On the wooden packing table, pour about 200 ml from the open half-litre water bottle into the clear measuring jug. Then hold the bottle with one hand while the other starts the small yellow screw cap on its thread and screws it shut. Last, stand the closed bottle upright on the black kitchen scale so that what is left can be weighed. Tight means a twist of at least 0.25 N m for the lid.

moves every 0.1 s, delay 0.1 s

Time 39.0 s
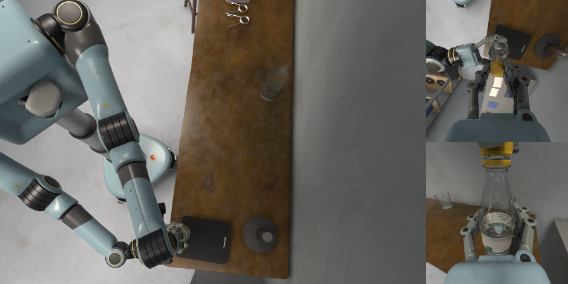C574 R471748235596500527527501404056e358722270 L465723233499600501600501500030e433678305

L500500500499550498500
L501500500499549498500
L501500499499543498500
L501501499498536498500
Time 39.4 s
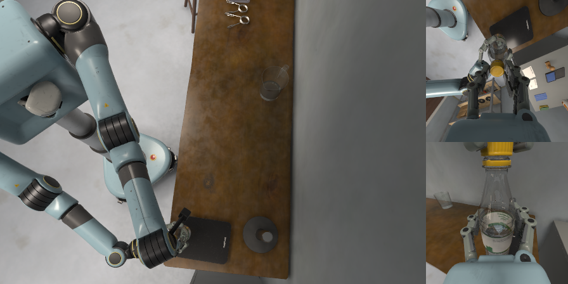C574 R471748235596500527527500404056e359722270 L464723234498600501580502440030e433678305

L501501499498534498500
L501501499498533498500
L501500498498533498500
L501500498498533499500
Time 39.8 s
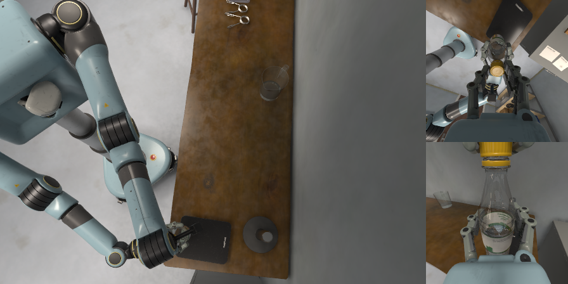C574 R471748235596500527527499404056e358722270 L464724234499600502533502405030e433678305

L501500498497533499500
L501501498497533499500
L500501498497533499500
L500500498498533500500
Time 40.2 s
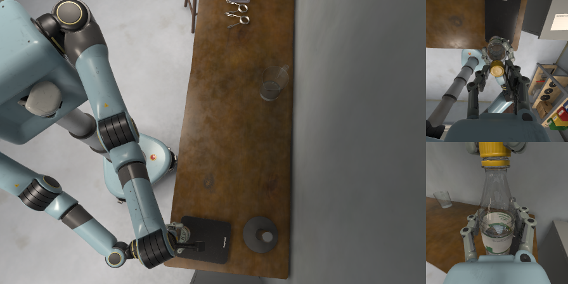C574 R470748235596500527527500404056e358722270 L465724234500600502489502401030e433678305

L500500498498533500500
L500500498498533500500
L500501498498533500500
L500500498498530500500
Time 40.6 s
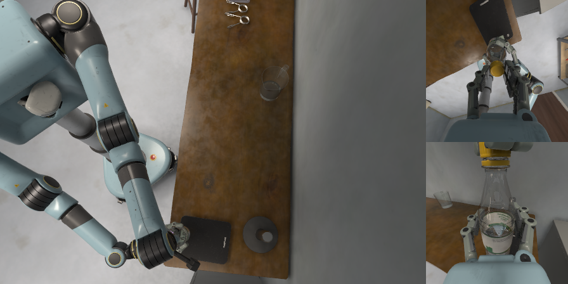C574 R470748235596500527527500404056e358722270 L465724234500600502438502422030e433678305

L499500499498518500500
L499500499498506501500
hold
hold
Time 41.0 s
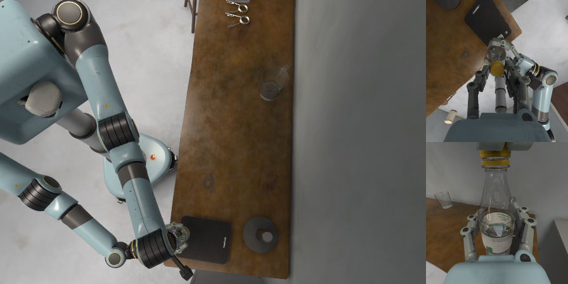C574 R470748235596501527527501404056e358722270 L465724234500600501422501437030e433679305

L499498500499500500500
L499497499
L499496499
L499496499
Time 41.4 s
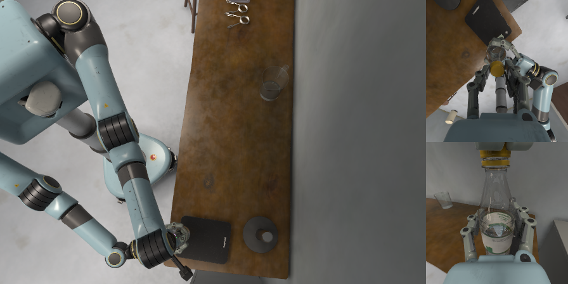C574 R470748235596500527527501404056e358722270 L465723234501600501422502438030e433678305

L499496499
hold
hold
L499498499498499501516
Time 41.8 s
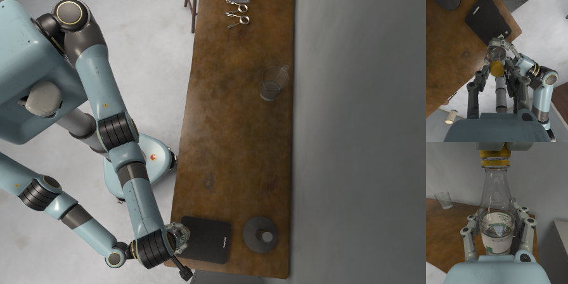C574 R471747235596500527527501404056e358722270 L465723234501600501422502438030e433678305

L499500499
hold
L500500501500496500500
L500499501500478500500
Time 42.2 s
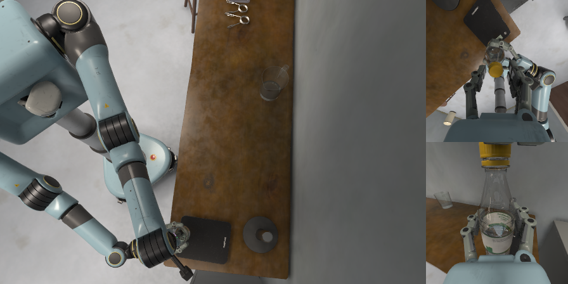C574 R471748236596500527527500404056e358722270 L465723233500600500422500437046e433679305

L499499501500458500500
L499499501500449500500
L499500500500447500500
L499500500499447499500
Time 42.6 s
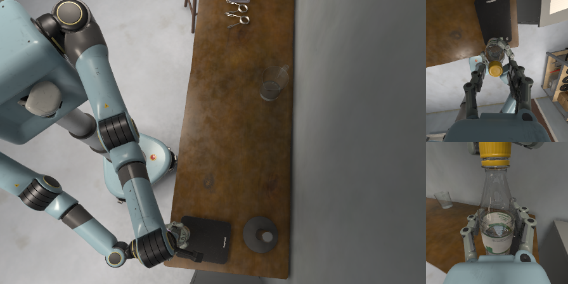C574 R471748236596500527527500404056e358722270 L465723233501600500473500404046e432679305

L499499501500447499500
L499499501500447500500
L499499500500447500500
L499499501499447500500
